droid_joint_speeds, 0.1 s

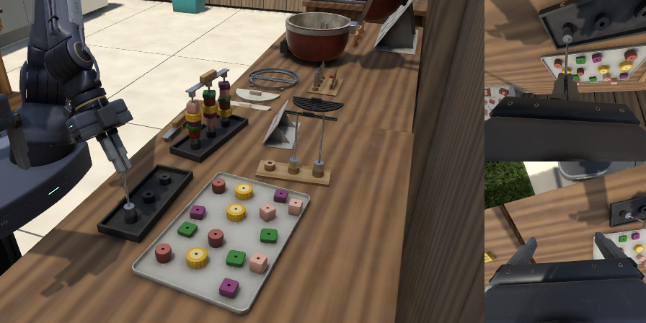R joints -10 12 7 90 -21 85 19, 422 -201 252, 0 0 -100, 0 100 0, 110. L joints -39 18 -6 120 -56 30 62, 446 40 149, 56 -13 -82, 23 97 0, 4. Torso joints 458. Base. Camera 1011 -494 627, -41 74 -54, 88 48 0

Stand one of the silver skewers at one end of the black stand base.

[0.00, 0.00, 0.00, 0.00, 0.00, 0.00, 0.00, 0.00, 0.00, 0.00, 0.00, 0.01, -0.01, 0.00, 0.01, 1.00, -0.001, 0.000, 0.000, 0.00]
